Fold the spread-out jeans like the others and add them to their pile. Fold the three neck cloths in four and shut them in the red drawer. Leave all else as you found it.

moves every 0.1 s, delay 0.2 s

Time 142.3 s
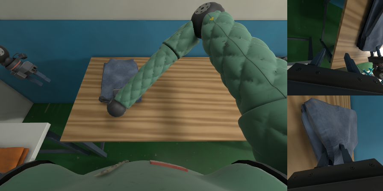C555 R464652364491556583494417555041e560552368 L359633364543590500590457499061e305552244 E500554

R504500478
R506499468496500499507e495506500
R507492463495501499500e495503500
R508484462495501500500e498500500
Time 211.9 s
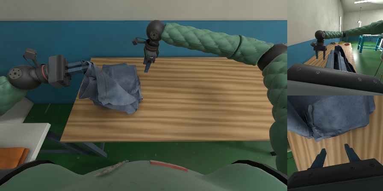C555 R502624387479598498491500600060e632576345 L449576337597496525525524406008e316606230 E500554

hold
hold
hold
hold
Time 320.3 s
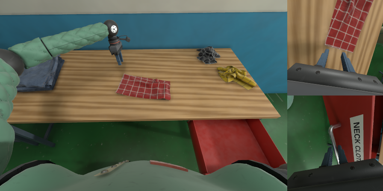C555 R635704246499570571499429570018e694558231 L459640417515596478489479403040e360579341 E500554

R499496493
R499494488
R500491485
R500487483e500490498 Le505503503
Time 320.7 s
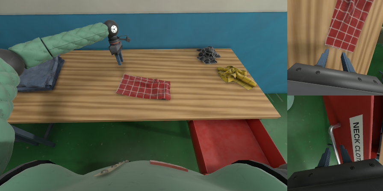C555 R635704245499570571500429570032e694557230 L459640417515596478489479403040e360579341 E500554

R500483487
R499479490
R501475498498501501500
R503471505497503502503
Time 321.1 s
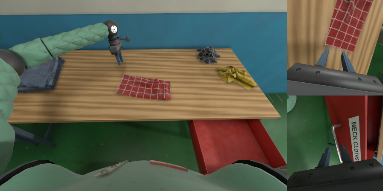C555 R635699240499570571500429570032e694554229 L459640417515596478489479403040e360579341 E500554

R505466511497503502500
R506463516496503502504
R505465519496503503500
R503471519497503503500
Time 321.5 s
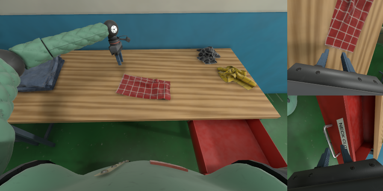C555 R636687241499573568503432573035e693538224 L459640417515596478489479403040e360579341 E500554

R502483512498502502500
hold
hold
hold
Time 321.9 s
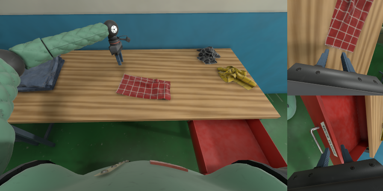C555 R638676249500577564509436577036e690519219 L459640417515596478489479403040e361579341 E500554

hold
hold
L497499499
R499500499
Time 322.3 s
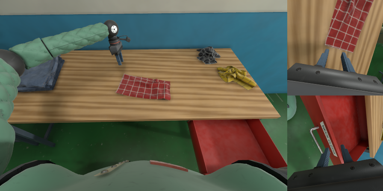C555 R638676249499577564509436576036e689519219 L459640417515596478489479403040e360579341 E500554

L498499500
hold
hold
hold
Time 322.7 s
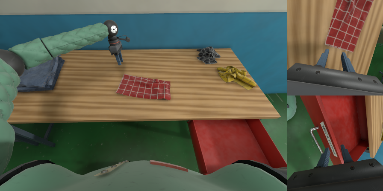C555 R638676249499577564509436576036e690520219 L459640417515596478489479403040e360579341 E500554

R499492512498504502500
R498486525496507505500
R497485533494509506500
R497486537494509506500
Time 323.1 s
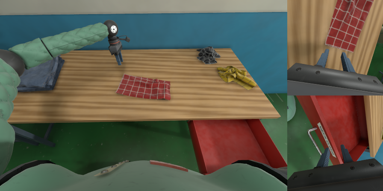C555 R638674253500578563514438577036e689518218 L459640417515596478489479403040e360579341 E500554

R496487541495509505500
R496488544495509506500
R495490544495509506500
R495490546495509506500
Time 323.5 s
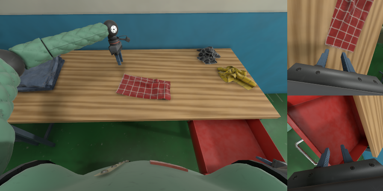C555 R637669270501583555530447579036e687511217 L459640417515596478489479403040e360579341 E500554

R494490546495509505500
R493490545495509505500
R493491542495509506500
R493491539495509506500
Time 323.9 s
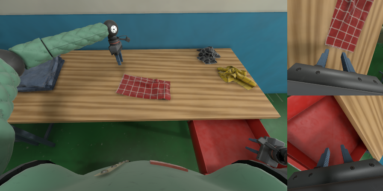C555 R635666288501587549543455579036e688510223 L459640417515596478489479403040e360579341 E500554

R492490537495510505500 L499498498
R490490535496510504500
R486491534496510503500
R483491533496510503500
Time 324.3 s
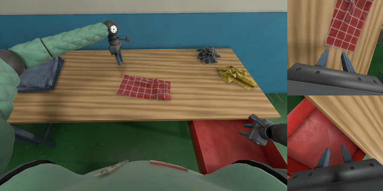C555 R632662308500591541559467574036e688512231 L459640417515596478489479403040e360579340 E500554

R479490533496510503500
R474489534496511503500
R471489533496511503500
R469490532496510503500 L500499499500499500500
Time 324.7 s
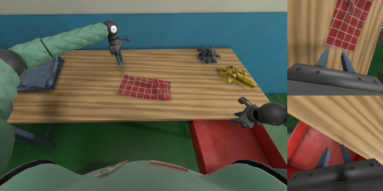C555 R624658324501594535571474566036e691521238 L459640417515596478489479403040e360579340 E500554

R469491529496509502500 L502499499500497501500
R469491527497508502500 L504499498500495502500
R469492524497508502500e491596511 L506499498500493503500
R468493523497508502500 L509499498500490503500
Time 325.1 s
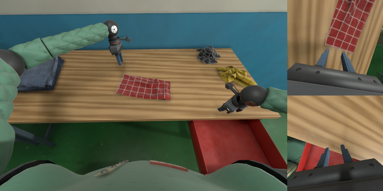C555 R611654338502596528581482556036e694549240 L460640417514596478492479403040e360579340 E500554

R467494522497508502500 L511500497500488504500
R464493523497509502500 L513501497500486505500
R461493522496510503500 L514502497500486505500e515499510
R459494521496510503500 L514503496500485505500
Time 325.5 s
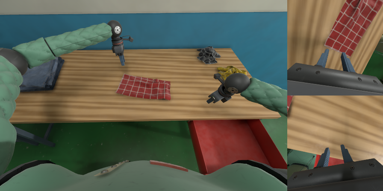C555 R597652348502597523588487546036e688586247 L464641416512597480509479403040e363579342 E500554

R459495518496510502500 L514503495500485505500
R459496514496510502500 L515504495500485506500
R461497512497509503500 L514504496500485506500
R460499510498508502500 L515505495500485505500
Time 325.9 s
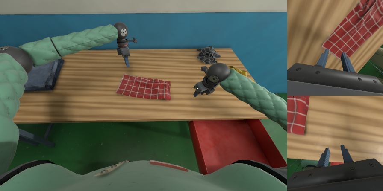C555 R579650357501599516594494533036e674614263 L471643414508598482533480407040e367579344 E500554

R457500508499508501500e466524539 L515506494500485505500
R454501508499508500500e470512544 L514506494499485505500
R450502508499507500500e474502548 L515506495499484505497
R448503507499507501500e474496550 L515507495500484506497
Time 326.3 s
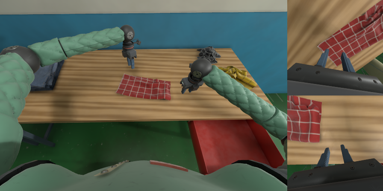C555 R562650362500599513598497520036e659628278 L478646412504598483554484418040e373580347 E500554

R448504506499507501500e471495548 L515507494500485506500
R447505505499507501500e466498545 L516506494500485505500
R446505505499507501500e464497544 L516507493501485504500
R447506504499507501500e462501540 L518509492501485503500
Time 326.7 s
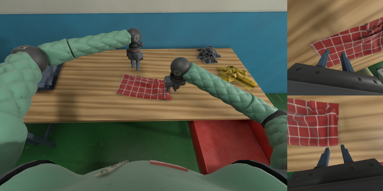C555 R539652365501599511600498510036e648627299 L485649410499598483574489433037e379582350 E500554

R450507504499507501500e463498537 L519510492501484503500e520508507
R453508503499507501500e463502530 L521511492501484503500
R458508503499506501500e462510521 L521511492501485503500
R464509501499506501500e465515513 L519514491501484503500
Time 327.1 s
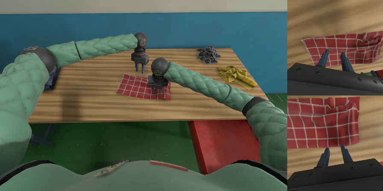C555 R517656367502600510600499499036e633626316 L494654407498599483588494453037e386584352 E500554

R471509500499507501500e474505514 L516514493501485503500
R478509500499507501500e484494515 L511514494501487502500
R484510500500505501500e488497509 L507514495501489502500
R488513499500504501500e489504503 L504515496
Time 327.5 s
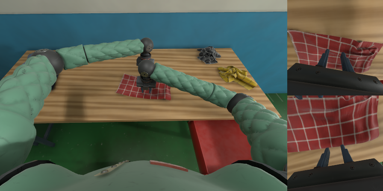C555 R502660368501600507599500488036e619629324 L502660404497599484597499474037e392588353 E500554

R492515498500503500500 L503515498
R495512499500502500500 L502512498
R498508499 L501508499
R499504499 L500504499
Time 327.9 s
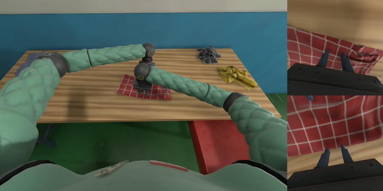C555 R498667368501600507598500483036e615630325 L504667403497599484598500481037e395592353 E500554

hold
R500499499
hold
hold
hold
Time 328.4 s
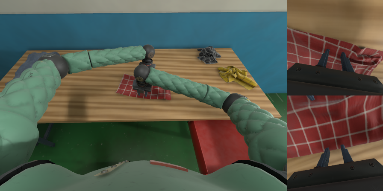C555 R497669368501600507598500482036e614631325 L504669403497599484598500481037e395594353 E500554

L500498499
L501498499
hold
L500498499
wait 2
R501506500 L500504499
R502512501 L500509498
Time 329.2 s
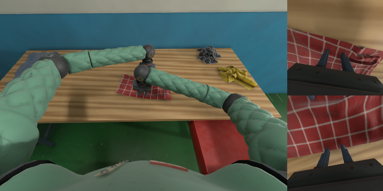C555 R497669368501600507598500482036e614631325 L504669403497599484598500481037e396594353 E500554

R501511500 L500509498
R500506499 L500505499
R500503499 L500503499
R500501500 L500502498
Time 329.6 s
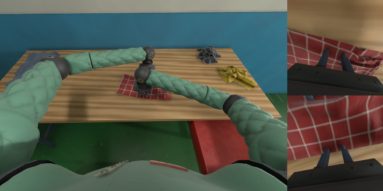C555 R498673369501600507598500482036e615632323 L504672403497599484598500481037e396595352 E500554

L500500498500500500497
R499500499 L500500499
R499500499500501500495 L500500499500500500494
hold
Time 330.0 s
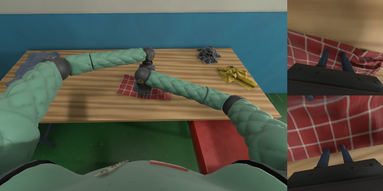C555 R498674369501600507598500482036e615633323 L504673403497599485598500481037e396596352 E500554

hold
hold
R500499499500500500495 L500500499500500500495
hold
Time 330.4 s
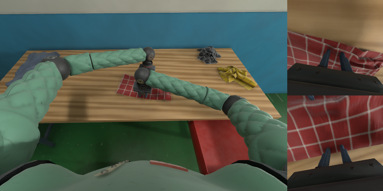C555 R498674369501600507598500481031e615633323 L504673404497599485598500481031e396596352 E500554

R500499499501499500496 L499500498500500500495
hold
R500499499500500500500 L500500499
R499499499500501500495 L500500499500500500495
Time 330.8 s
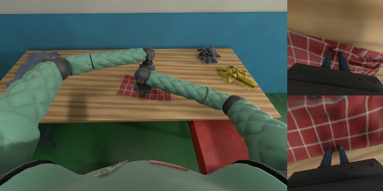C555 R498674369501600507598500482022e615633323 L504673403497599485598500481022e396596352 E500554

hold
hold
R500499499500499500495 L499500499500500500495
hold
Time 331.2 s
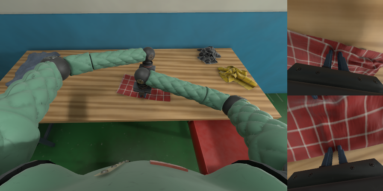C555 R498674369501600507598500481017e615633323 L504673404497599485598500481017e396596352 E500554

R500499500500500500500
R500499500500501500494 L500500498500500500494
R500499499500500500494 L500500498500500500494
R499499499500500500495
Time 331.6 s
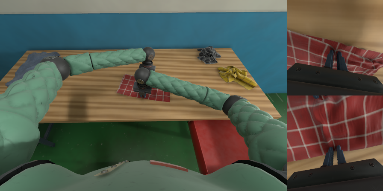C555 R498674369501600507598500482012e615633323 L504673404497599484598500481012e396596352 E500554

hold
hold
hold
hold
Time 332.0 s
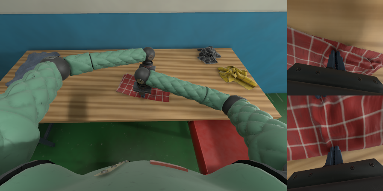C555 R498674369501600507598500482003e615633323 L504673403497599485598500481004e396596352 E500554

R500499499
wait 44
R500496499500500500510
R500493499500500500515
R499491499
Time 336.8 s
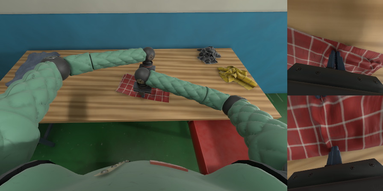C555 R498674369501600507598500482000e615633323 L504673403497599485598500481004e396596352 E500554

R498490499500500500530
R497491501 L499500499
R497493503500500500511
R497496504
